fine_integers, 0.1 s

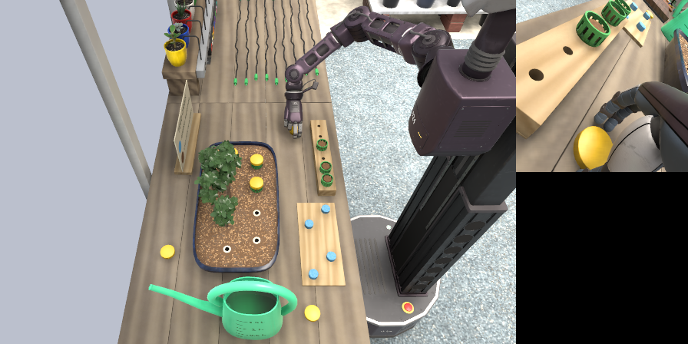R 392 -285 15, 0 -1 -100, 0 100 -1, 48, tips 13 9 104, 20 70 105, 6 70 105, -8 34 55, -18 33 50. Base. Camera 533 683 1060, 0 -60 -80, -100 1 -1
39213,-28523,1496,-64,-31402,79,4846,1288,878,10446,2035,6951,10523,579,7016,10536,-801,3407,5547,-1773,3293,4994,0,0,0

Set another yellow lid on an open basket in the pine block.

39225,-28533,1520,-65,-31404,84,3843,1288,1373,10446,2035,6457,10523,579,6522,10536,-804,3419,5551,-1732,3301,4939,-2,15,-1
